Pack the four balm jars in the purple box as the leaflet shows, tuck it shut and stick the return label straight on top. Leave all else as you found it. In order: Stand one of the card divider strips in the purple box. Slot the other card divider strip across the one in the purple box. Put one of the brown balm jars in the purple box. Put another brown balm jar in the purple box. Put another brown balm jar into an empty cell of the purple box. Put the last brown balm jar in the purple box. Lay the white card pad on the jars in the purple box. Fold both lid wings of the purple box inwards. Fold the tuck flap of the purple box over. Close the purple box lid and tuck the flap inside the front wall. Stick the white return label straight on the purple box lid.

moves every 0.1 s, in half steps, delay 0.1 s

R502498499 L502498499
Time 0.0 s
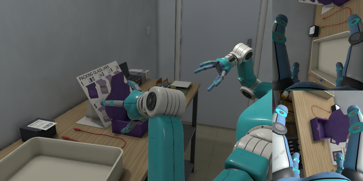C519 R575581509415546473462483591126t500427623i572500623m500572623r428500623e653611555 L488572413457536583589532532126t500573623i573500623m500427623r427500623e513614331

R502494499 L502492499
R501482497e510478502 L501482497e498490505
R501468497e519458503 L501468497e497480508
R503456497e520448502 L504458498e498466505
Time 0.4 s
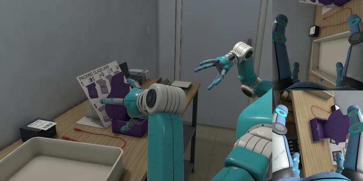C519 R575577508415546473462483591126t500427623i572500623m500572623r428500623e655606556 L488568413457536583589532532126t500573623i573500623m500427623r427500623e513611331

R502450499e516442502 L504450498e497456503
R500444500e512440502 L502444499e495450504
R502448499e511448500 L500450500e499456503
R502454499e511452500 L500454500e500458500
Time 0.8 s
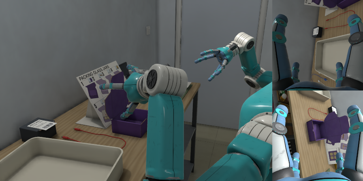C519 R575566508415546473462483591126t500427623i572500623m500572623r428500623e657593556 L489558413457536583589532532126t500573623i573500623m500427623r427500623e512601332

R500460500e510458498 L502458499e502464499
R500458500e508456499 L500458500e502462499
R502454499e508454499 L500456500e500460500
R502458499e508456499 L501456497e501462502
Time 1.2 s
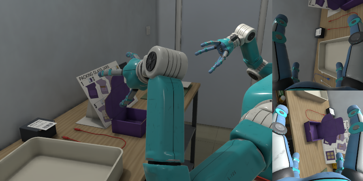C519 R575557508415546473462484591126t500427623i572500623m500572623r428500623e659583555 L489548413457536583589532532126t500573623i573500623m500427623r427500623e512592332

R500458500e511454500 L501456497e501462502
R500456500e511452500 L500458500e501462502
R502458499e511454500 L500460500e503464501
R502468499e513462499 L500468500e504472500
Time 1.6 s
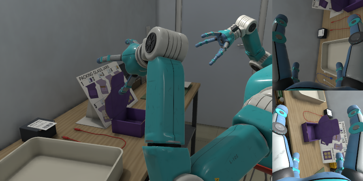C519 R575548509415546473462483591126t500427623i572500623m500572623r428500623e661573555 L488539413457536583589533532126t500573623i573500623m500427623r427500623e512583333

R500480500e511474500 L502480499
Re507490501 L502492499
hold
hold
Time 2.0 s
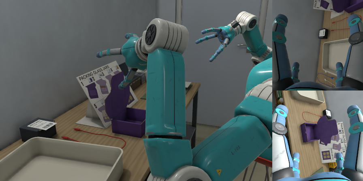C519 R575546509415546473462484591126t500427623i572500623m500572623r428500623e663569555 L488538413457536583589532532126t500573623i573500623m500427623r427500623e513581333

hold
hold
B500500498
B500500490
B500500477
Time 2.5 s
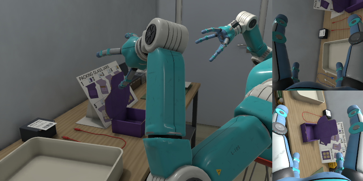C519 R575546509415546473462484591126t500427623i572500623m500572623r428500623e664569555 L488537414457536583589532532126t500573623i573500623m500427623r427500623e512581334

L503496501 B500500463
R504498498 B500499452
L499498503 B500498443
R501498502 L499498503 B500497434
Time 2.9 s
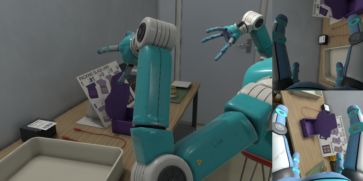C519 R585546514413546483473483595126t500427623i572500623m500572623r428500623e680569549 L488537429467536587592532521126t500573623i573500623m500427623r427500623e500580349

B500495428
B500493426
L501498502 B500491425
B500490427
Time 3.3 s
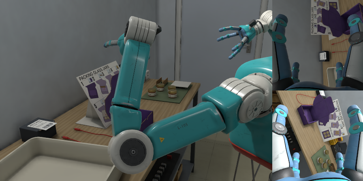C519 R604546520411546502494484598126t500427623i572500623m500572623r428500623e705569534 L491537459486536592595532501126t500573623i573500623m500427623r427500623e486580378

B501487431
B501485438
B501484449
B500482461
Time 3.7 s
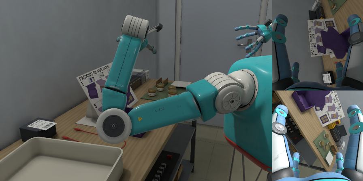C519 R623546523414546520514484598126t500427623i572500623m500572623r428500623e723569517 L500537486505536593593532482126t500573623i573500623m500427623r427500623e478580406

B500481473
L498498496 B500480483
B501479494
B508478498
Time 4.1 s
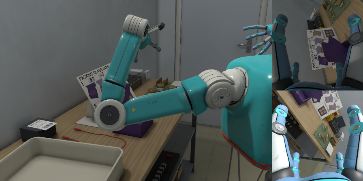C519 R629546524415546526521484596126t500427623i572500623m500572623r428500623e728569511 L504537496512536592591532475126t500573623i573500623m500427623r427500623e477581416

L500496496 B521478501
R501500506 L502498506 B533479511
B543480514
B552481513
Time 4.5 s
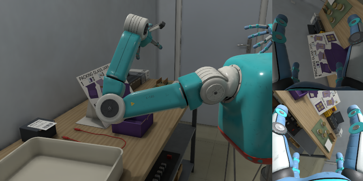C519 R633546535417546531526483595126t500427623i572500623m500572623r428500623e730569521 L506537512517536592590533471126t500573623i573500623m500427623r427500623e475581437

B557482513
B560483512
B560483512
B557484512
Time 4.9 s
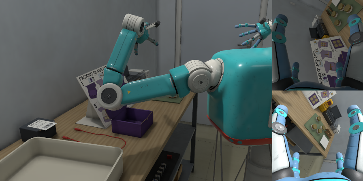C519 R632546561417546533528484595126t500427623i572500623m500572623r428500623e730569544 L505537542519536591589532469126t500573623i573500623m500427623r427500623e472581467

B551484513
B542484515
R499496494 B531484518
L499496492 B519484520
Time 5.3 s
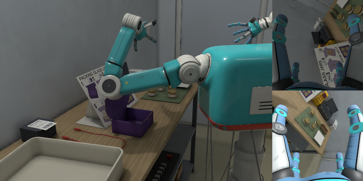C519 R633546582418546534530484594126t500427623i572500623m500572623r428500623e730569561 L505537566521536591588532466126t500573623i573500623m500427623r427500623e471581490

hold
hold
hold
hold
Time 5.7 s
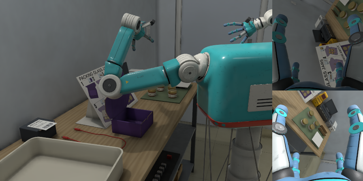C519 R629546585417546532527483595126t500427623i572500623m500572623r428500623e727569567 L502537564518536592590533470126t500573623i573500623m500427623r427500623e471581486

hold
hold
hold
hold
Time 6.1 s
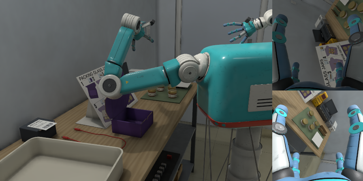C519 R629546585417546531527483595126t500427623i572500623m500572623r428500623e727569567 L502537564518536591590532470126t500573623i573500623m500427623r427500623e471581486

hold
hold
B500500501
B500500504
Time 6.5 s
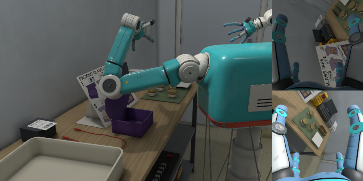C519 R629546585417546531527483595126t500427623i572500623m500572623r428500623e727569568 L502537565518536592590532470126t500573623i573500623m500427623r427500623e471581486

B498500509
B498500516
B499501522
L499498498 B499502528
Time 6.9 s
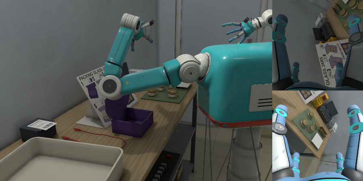C519 R626546586416546529524483596126t500427623i572500623m500572623r428500623e724569572 L500537560515536592591533473126t500573623i573500623m500427623r427500623e472581480

B499502535
R498498501 L499498498 B500503541
B501504545
B501505551
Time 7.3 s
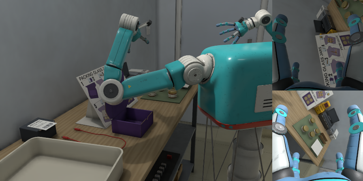C519 R616546586413546519513483598126t500427623i572500623m500572623r428500623e714569584 L493537547505536593593533483126t500573623i573500623m500427623r427500623e474581463

B500506557
R499498498 L499498498 B500508561
B501510564
B501511568
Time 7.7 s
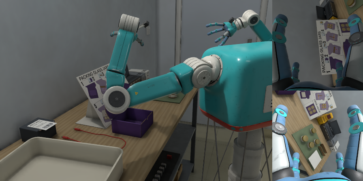C519 R600546585411546504496483599126t500427623i572500623m500572623r428500623e695569600 L486537525489536593595533499126t500573623i573500623m500427623r427500623e482581438

R498498501 B501513570
B501515571
B501517572
B500519573
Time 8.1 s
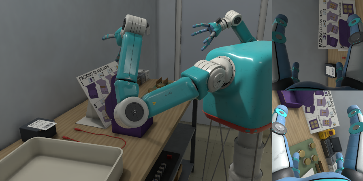C519 R579546579413546484474483595126t500427623i572500623m500572623r428500623e668569617 L481537496468536588592533520126t500573623i573500623m500427623r427500623e497581410

L499498498 B500521576
B499523576
R497498499 B499526575
B499528578
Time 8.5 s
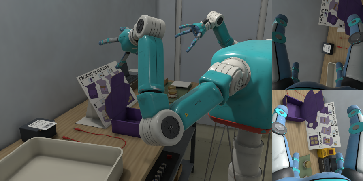C519 R558546569419546464452483586126t500427623i572500623m500572623r428500623e635569627 L483537464448536577585532542126t500573623i573500623m500427623r427500623e520581384

B500530577
B499533570
B498535566
B498538564
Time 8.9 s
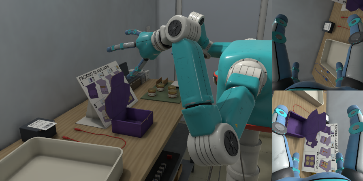C519 R538546552432546443431484570126t500427623i572500623m500572623r428500623e598569629 L494537432429536561571532563126t500573623i573500623m500427623r427500623e550581365

B498540566
B498542563
B499544562
B500546570
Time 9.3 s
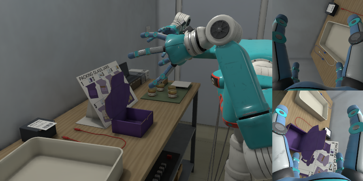C519 R527546537444546431418483555126t500427623i572500623m500572623r428500623e571569624 L508537410419536546557532576126t500573623i573500623m500427623r427500623e577581356

R501498497 B503548569
B505550565
B507551551
B508552534
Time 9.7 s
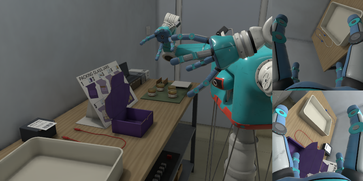C519 R519546515462546420407483534126t500427623i572500623m500572623r428500623e541569611 L530537387410536525537532587126t500573623i573500623m500427623r427500623e608581351

L499496503 B507553527
B506555522
B505556517
R501498502 L498498501 B505557511
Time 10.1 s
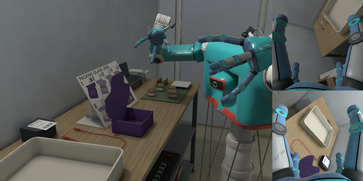C519 R514546503473546415404483521126t500427623i572500623m500572623r428500623e525569601 L543537377408536513525532591126t500573623i573500623m500427623r427500623e624581352

B504558507
B506558506
B500500488
B501501472
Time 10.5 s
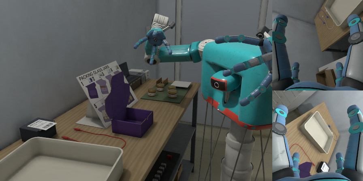C519 R515546498477546414403483517126t500427623i572500623m500572623r428500623e523569598 L549537374407536508521532592126t500573623i573500623m500427623r427500623e629581352

L501496502 B502501472
R502496504
hold
hold
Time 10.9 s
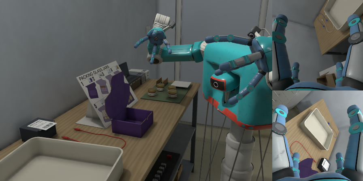C519 R514546503473546415404484522126t500427623i572500623m500572623r428500623e527569602 L542537377408536513525532591126t500573623i573500623m500427623r427500623e622581351

hold
R504496500
hold
hold
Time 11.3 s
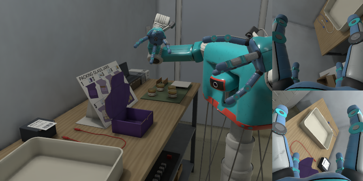C519 R514546503473546416404483522126t500427623i572500623m500572623r428500623e527569602 L542537378408536513526532591126t500573623i573500623m500427623r427500623e621581351

L503498501
hold
hold
hold
